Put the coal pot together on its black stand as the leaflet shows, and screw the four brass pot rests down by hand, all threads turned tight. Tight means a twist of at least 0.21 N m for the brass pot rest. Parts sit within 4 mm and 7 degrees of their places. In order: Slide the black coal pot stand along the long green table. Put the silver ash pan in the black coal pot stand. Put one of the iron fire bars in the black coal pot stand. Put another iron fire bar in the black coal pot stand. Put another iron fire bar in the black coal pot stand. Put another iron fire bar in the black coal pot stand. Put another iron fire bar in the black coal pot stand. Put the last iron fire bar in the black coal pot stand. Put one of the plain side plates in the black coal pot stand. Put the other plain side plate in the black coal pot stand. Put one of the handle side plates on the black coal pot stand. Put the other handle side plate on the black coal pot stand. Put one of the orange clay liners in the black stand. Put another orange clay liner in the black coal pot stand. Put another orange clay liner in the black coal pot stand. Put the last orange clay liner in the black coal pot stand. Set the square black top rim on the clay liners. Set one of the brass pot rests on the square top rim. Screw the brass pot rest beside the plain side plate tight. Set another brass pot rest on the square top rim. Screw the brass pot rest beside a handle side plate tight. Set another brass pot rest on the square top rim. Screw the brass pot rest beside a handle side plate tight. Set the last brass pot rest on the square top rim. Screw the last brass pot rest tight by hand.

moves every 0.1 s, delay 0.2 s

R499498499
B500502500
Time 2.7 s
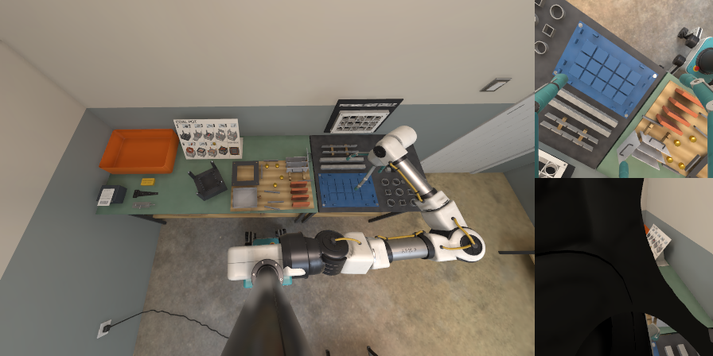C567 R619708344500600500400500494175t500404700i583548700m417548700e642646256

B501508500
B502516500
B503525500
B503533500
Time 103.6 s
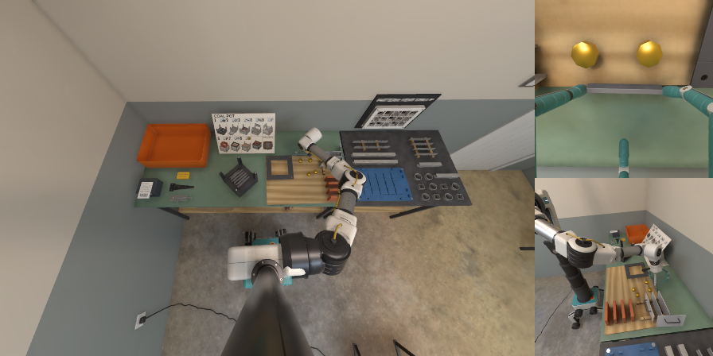C567 R567787426500597526413487547108t500435699i555537700m457525700e595691323

Rt500511500i490484500m498501500
Rt500508500i493486500m494503500
Rt500507500i496488500m492505500
R499495498t500505500i496491500m493504500
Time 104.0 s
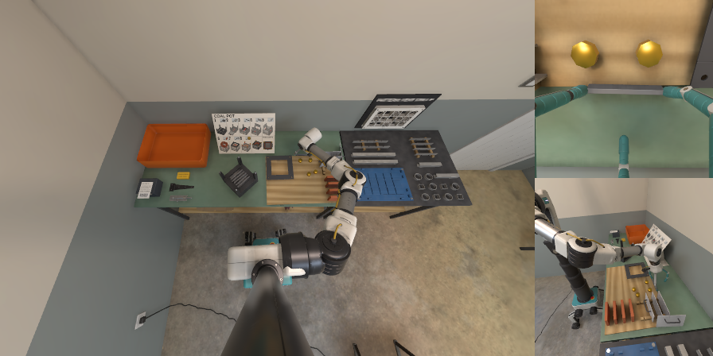C567 R567787426500597526413487547108t500435699i557536700m458524699e595691323

R499489498t500510500i490488500m500500501
R498481498t500513500i484485500m507496500
R496473498i483484500m509495500
R486468494500498500500e508486502
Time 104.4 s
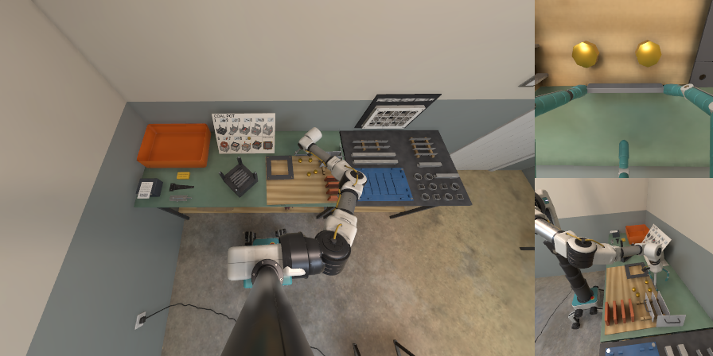C567 R567785426500597526413487547110t500436699i558536699m455526700e596690322

R472466489500495500500t500511501i489486501m499501501
R456466484499492500500t500508501i492488501m494503501
R446468479499490500500t500506501i494489501m492504500
R439469477499489500500i494491500m493504499
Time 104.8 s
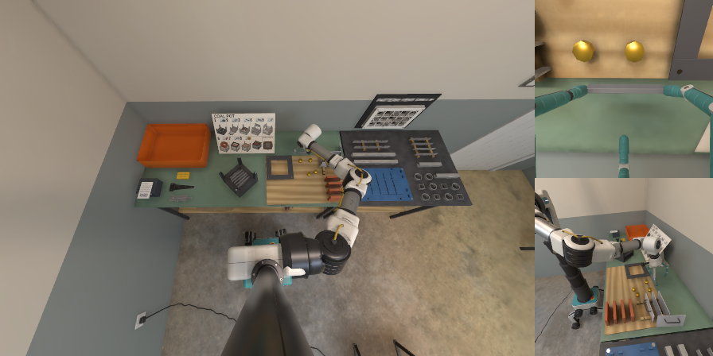C567 R559775423499597526411487543109t500436699i558536699m457525700e599686323

R435471476500489500500t500510500i488488500m501500499
R433474475500488500500t500514500i483485500m508496499e489495509
R432476475500488500500m508495500e485496511
R432477475500488500500m505497500e482496513
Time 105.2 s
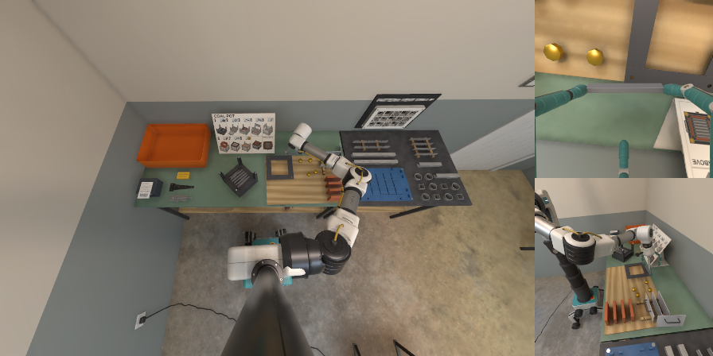C567 R539766416495597526406487532110t500436699i558536699m456526699e597684325

R432478475499488500500t500511501i488485501m499501501e478497514
R431480475499488500500t500508501i492487501m494503501e475498514
R431482475499488500500t500506500i494489501m492504500e472497515
R431483475500487500500t500507500i492489501m495503500
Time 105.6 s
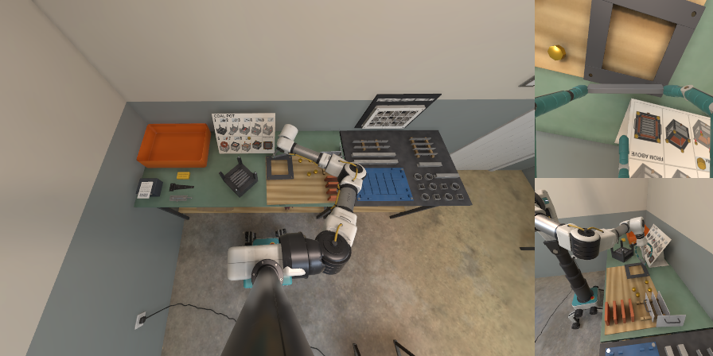C567 R517759409492597525403487519109t500435700i558536699m457525700e590683329

R431485474500487500500t500511500i486486501m503498500
R431486474500487500500t500513500i483485500m508496499
R430488474500488501500t500514500i483484500
R430490474500488500500i485484500
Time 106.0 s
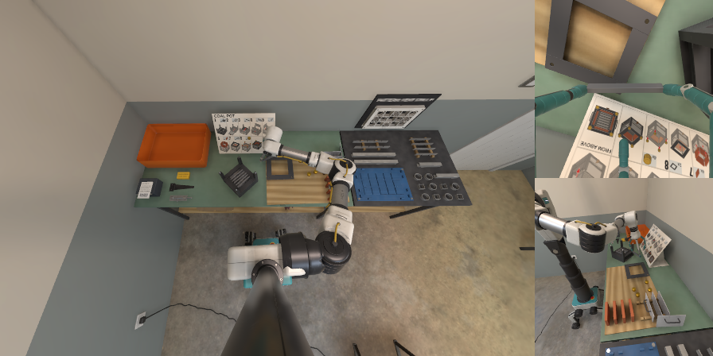C567 R494754401489597523401487505108t500435699i558535699m457524700e579683334

R430492474500488500500t500511500i489485500m497501500
R430495475500487500500t500508501i492488501m494503501e453499510
R430499474500487500500t500506501i494489501m492505501e451500508
R430505475500488500500t500505500i495491500m493504500e449502505
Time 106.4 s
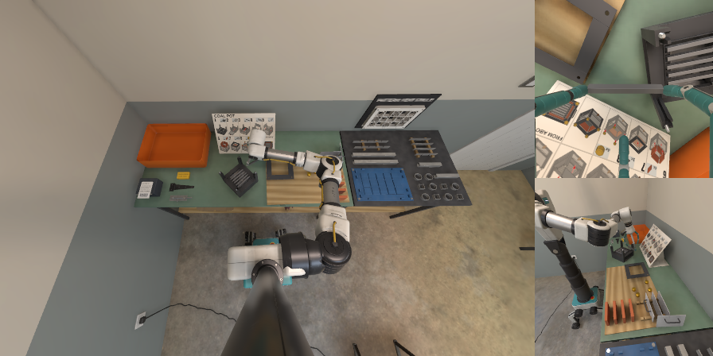C567 R472752393486597521401487491108t500436699i558536699m457525699e565683338

R431511475500488501500t500510500i488488500m501499500e448506502
R438520477500489501500t500513500i483485500m508495500
R448529480500491500500t500514500m509495500
R463532485500493500500
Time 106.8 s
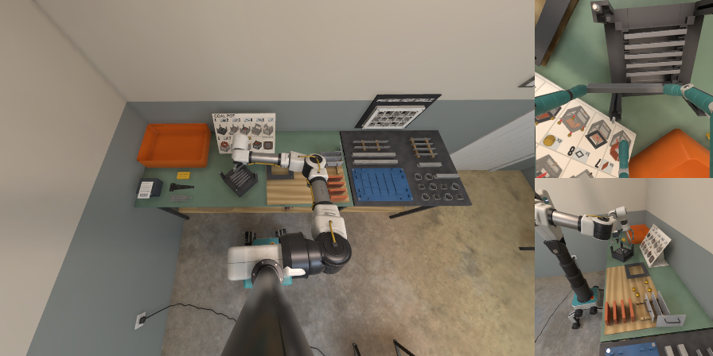C567 R450756386483597519403487478110t500435699i558535699m456525700e549684340

R478529491t500511500i488485501m499501500
R490520495t500508500i492487500m494503500
Rt500506501i494489501m492505500
Rt500505501i495491501m493504500
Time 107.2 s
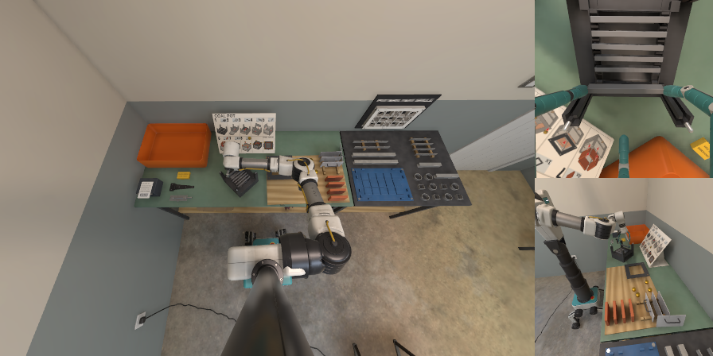C567 R441765382482597518405487472108t500436699i558536699m458524700e541689338

R499500499t500508501i492490501m498501500
Rt500512500i485486500m506497500
Rt500513500i482485500m509495500
Rt500513500
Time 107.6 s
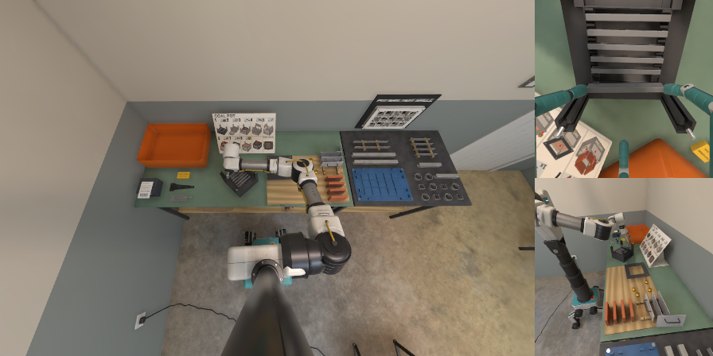C567 R441766382481597518405487472112t500435700i559535699m454527700e540690337

Ri485484501
R500499499t500510500i490485501m497502500
R500500499t500508500i493487501m493504500
Rt500506500i494489500m492505500
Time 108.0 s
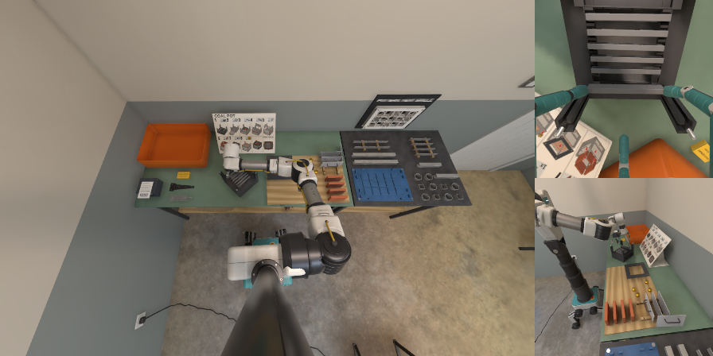C567 R441766382481597518405487472106t500436699i557536699m460523700e540690337

Rm495503500
Rt500511500i487487500m503498500
Rt500513500i483484500m508495499
Rt500513500
